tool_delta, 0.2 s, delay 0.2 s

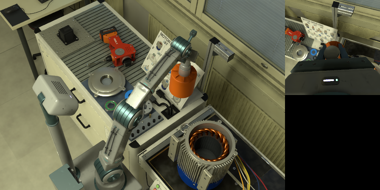R 239 1230 1123, 28 82 50, 87 0 -49, 39. Base. Camera 1798, 1 81 59, 100 -2 0

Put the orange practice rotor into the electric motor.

R468583438499500500461 B500500500
